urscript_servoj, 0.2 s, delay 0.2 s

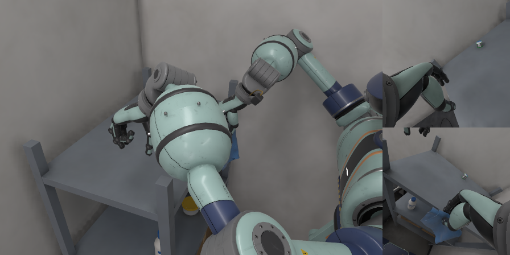R joints 128 27 -94 114 94 -86 86, 449 -33 448, -11 0 -99, 99 0 -11, 0, tips 16 43 122, 23 56 125, 5 54 123, -10 43 56. L joints 121 41 -89 91 -96 83 -133, 607 193 524, 5 -1 -100, -100 5 -5, 53, tips 15 -13 125, 24 -80 125, 6 -81 125, -10 -40 66. Torso joints 483. Camera 284 659 911, 31 -79 -52, -93 -37 0
servoj([2.2293, 0.4791, -1.6461, 1.9948, 1.6443, -1.5088, 1.5053]) # right
rq_move(255) # right
set_thumb([0.016, 0.043, 0.122]) # right
set_index([0.023, 0.056, 0.125]) # right
set_middle([0.005, 0.054, 0.123]) # right
set_ring([-0.010, 0.043, 0.056]) # right
servoj([2.1107, 0.7235, -1.5530, 1.5823, -1.6758, 1.4482, -2.3185]) # left
rq_move(115) # left
set_thumb([0.015, -0.013, 0.125]) # left
set_index([0.024, -0.080, 0.125]) # left
set_middle([0.006, -0.081, 0.125]) # left
set_ring([-0.010, -0.040, 0.066]) # left
set_torso([0.483])

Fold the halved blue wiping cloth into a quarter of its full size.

servoj([2.2001, 0.4753, -1.6994, 2.0195, 1.5700, -1.4590, 1.5353]) # right
set_thumb([0.018, 0.063, 0.113]) # right
set_index([0.021, 0.044, 0.120]) # right
set_middle([0.005, 0.045, 0.119]) # right
servoj([2.1094, 0.7243, -1.5536, 1.5832, -1.6766, 1.4469, -2.3183]) # left
rq_move(114) # left
set_ring([-0.010, -0.040, 0.065]) # left
